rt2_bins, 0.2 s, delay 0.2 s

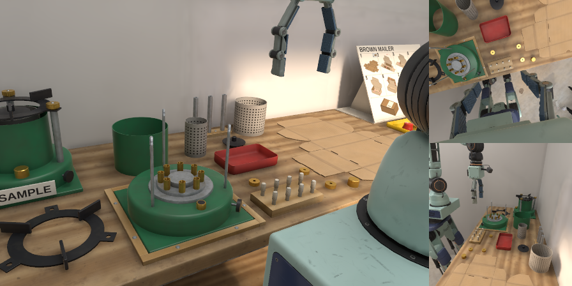R 373 -117 289, 0 0 -100, 0 -100 0, 105. Base. Camera -112 361 398, 79 -48 -39, -50 -87 5

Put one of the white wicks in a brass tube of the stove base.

0 128 142 96 128 127 128 162 128 128 128
